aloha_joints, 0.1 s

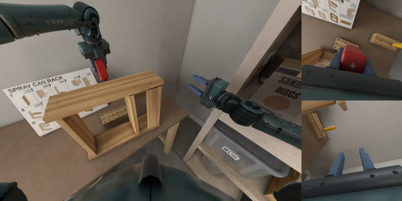R joints 30 71 -41 132 -11 -24 -9, 498 -189 331, 87 49 0, 0 0 100, 40. L joints 119 29 -115 67 -78 87 -104, 602 256 353, 20 18 -96, 68 -73 0, 42. Torso joints 415. Base. Head 0 42. Camera 113 0 569, 74 0 -67, 0 -100 0
[2.076, 0.508, -2.005, 1.170, -1.370, 1.526, -1.815, 0.38, 0.520, 1.240, -0.723, 2.305, -0.195, -0.411, -0.150, 0.36, 0.415, 0.000, 0.000, 0.000, -0.001, 0.735]

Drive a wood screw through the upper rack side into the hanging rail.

[2.005, 0.497, -2.059, 1.201, -1.393, 1.464, -1.589, 0.29, 0.520, 1.241, -0.723, 2.307, -0.194, -0.412, -0.150, 0.36, 0.414, 0.000, 0.000, 0.000, -0.001, 0.735]
